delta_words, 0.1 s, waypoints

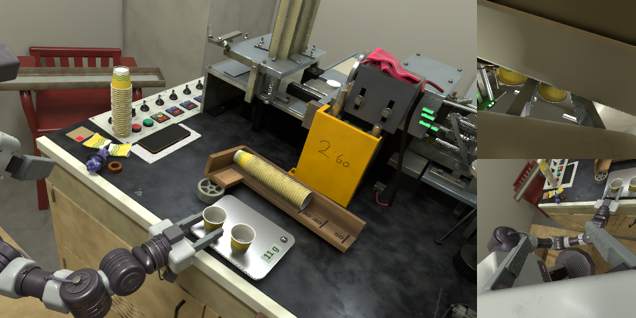R -228 288 345, -8 65 76, 95 28 -14, 104. L 56 644 600, 76 -5 65, -65 0 76, 51. Camera 683, 11 60 80, 98 -18 0

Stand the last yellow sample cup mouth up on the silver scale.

R away 1 tipaway 0 L right 0 tipaway 0 open 11
